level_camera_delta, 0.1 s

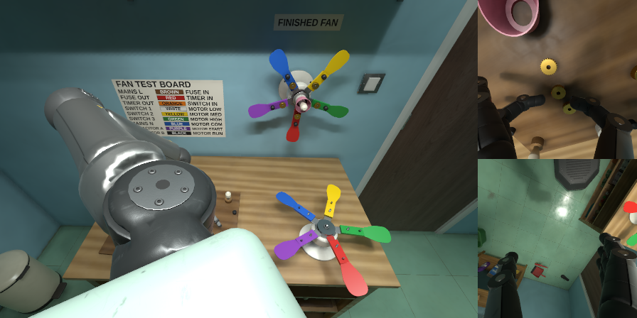R 540 332 -120, 0 100 0, -44 0 90, 126, tips 0 -75 145, 23 74 147, 0 74 147, -23 74 147. L -172 751 470, 3 100 -1, -80 3 60, 35, tips 0 27 129, 23 -103 129, 0 -25 131, -23 -103 129. Base. Head 64 42. Camera 785, 0 67 74, 100 0 0

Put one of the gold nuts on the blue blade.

R500500500500500500500 L500503500500500500501t500499499i500501501m500500500r500500500 B500500500
